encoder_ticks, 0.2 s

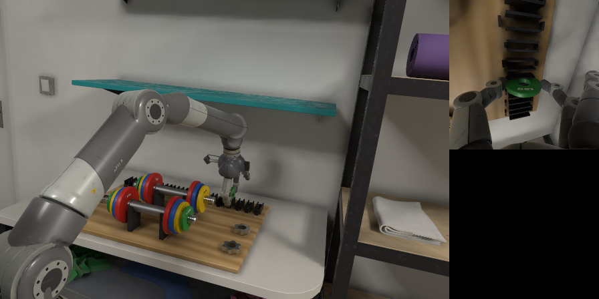R joints 1 44 -15 63 -2 69 -41, 809 -109 59, 27 2 -96, 96 7 27, 64, tips 0 -45 176, 30 119 162, 0 42 178, -30 119 162. Torso joints 602. Base. Camera -299 -486 522, 91 34 -24, 37 -92 9
2064,2552,1875,2768,2026,2835,1579,64,0,-45,176,30,119,162,0,42,178,-30,119,162,602,0,0,2048

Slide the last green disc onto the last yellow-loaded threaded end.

2066,2518,1885,2827,2061,2755,1588,49,0,-12,166,30,111,168,0,-7,159,-30,111,168,602,0,0,2048
